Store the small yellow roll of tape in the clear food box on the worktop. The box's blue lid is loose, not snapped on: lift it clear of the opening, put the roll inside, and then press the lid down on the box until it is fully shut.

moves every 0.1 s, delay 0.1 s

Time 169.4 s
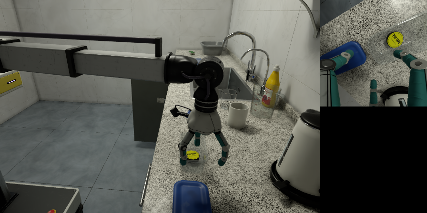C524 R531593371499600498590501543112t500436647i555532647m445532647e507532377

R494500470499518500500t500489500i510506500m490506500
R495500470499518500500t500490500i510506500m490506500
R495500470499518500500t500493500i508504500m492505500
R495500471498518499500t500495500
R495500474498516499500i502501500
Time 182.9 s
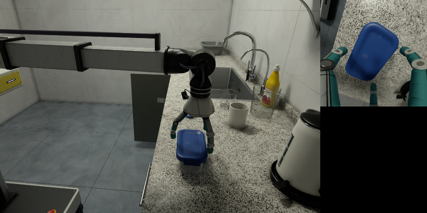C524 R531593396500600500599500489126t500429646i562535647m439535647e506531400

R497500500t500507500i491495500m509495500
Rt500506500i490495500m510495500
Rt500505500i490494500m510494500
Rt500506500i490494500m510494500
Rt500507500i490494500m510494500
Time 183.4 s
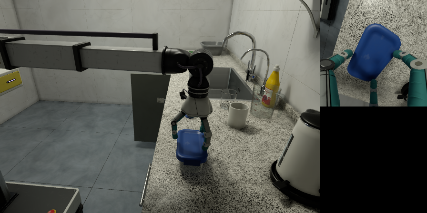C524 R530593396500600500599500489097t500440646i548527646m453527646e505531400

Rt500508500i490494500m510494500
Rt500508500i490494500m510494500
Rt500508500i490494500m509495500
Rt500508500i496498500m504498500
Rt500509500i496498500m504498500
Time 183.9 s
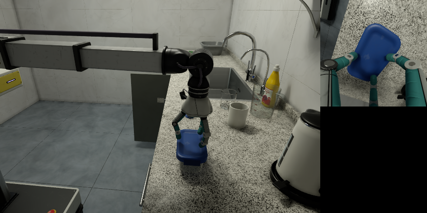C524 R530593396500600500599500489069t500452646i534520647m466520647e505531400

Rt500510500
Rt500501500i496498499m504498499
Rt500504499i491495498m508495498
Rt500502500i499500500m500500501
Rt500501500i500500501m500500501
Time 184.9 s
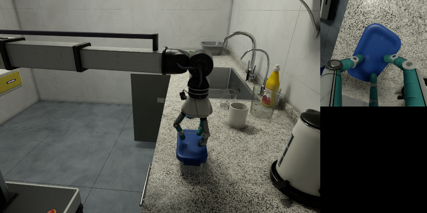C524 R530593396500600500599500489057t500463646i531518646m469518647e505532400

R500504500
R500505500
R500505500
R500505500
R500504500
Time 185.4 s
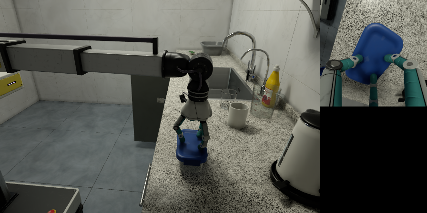C524 R530596396500600500599500489058t500463646i532518646m468518647e505534400

R500504500
R500505500
R501500500t500500501i500500501e500499500
hold
R501500500
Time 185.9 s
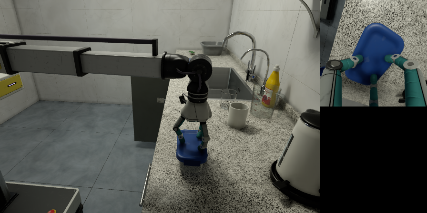C524 R530596396500600500599500489058t500463647i532518646m468518646e505535400

hold
hold
R501499500
R501494500e499493500
R500486500e499486500
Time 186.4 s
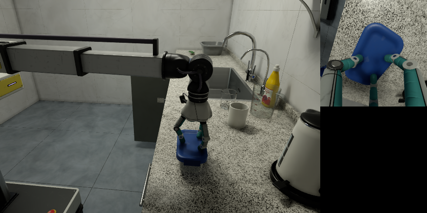C524 R530596396500600500599500489058t500463647i532518647m468518647e505534400

R499481500e499481500
R500482500e499483500
R500490500e500490500
R500497500
hold
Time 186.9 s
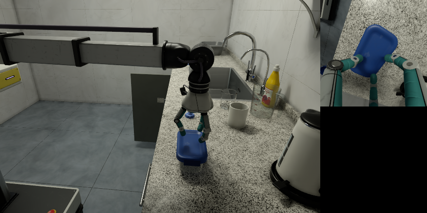C524 R530589396500600500599500489058t500463647i532519647m468518647e505527400

hold
hold
R495499501499500496500t500498500i502501500m498501500
R489499502498500491500t500494500i505503500m495503500
R482497504497500486500t500491500i508504500m492505500
R480495505496500483500t500489500i509505500m491505500
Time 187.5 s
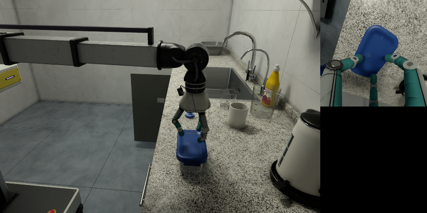C524 R527589397509600498599491489065t500460647i535520647m465520647e494527403

R478492505496500482500t500489500i510506500m490506500
R478489505496500482500t500489500i510506500m490506500
R478487505496500482500t500489500i510506500m490506500
R478485505496500482500t500489500i510506500m490506500
R478482505496500482500t500489500i510506500m490506500
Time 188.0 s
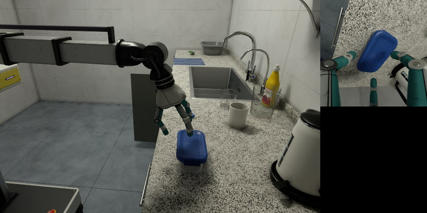C524 R517583399541591491591459491098t500442647i549528647m451528647e464527409

R479480505496500482500t500488500i510506500m489506500
R481480504496500484500t500488500i510506500m490506500
R483482503497500486500t500489500i510506500m490506500
R488485503498500489500t500490499i510506499m490506499
R491489502498500493500t500494500i508504499
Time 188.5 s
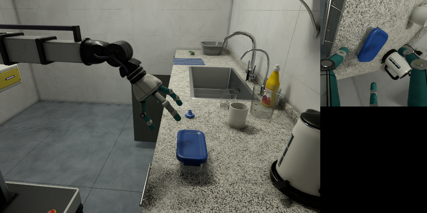C524 R507573401565574486575434494135t500424647i565538647m435538647e441527414

R496494501499500496500t500495500m496502500
Rt500498500
hold
hold
hold
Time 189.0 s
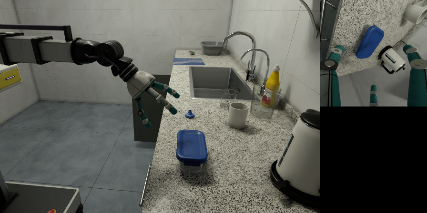C524 R506571402569571485571430495142t500418647i571541646m429541647e438527415

hold
hold
hold
hold
hold
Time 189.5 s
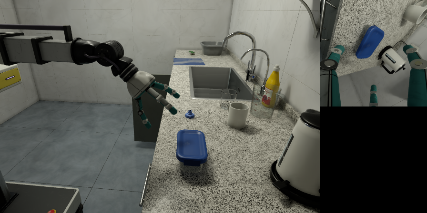C524 R506571401569571485571430495142t500418647i571541646m429541647e438527415

done
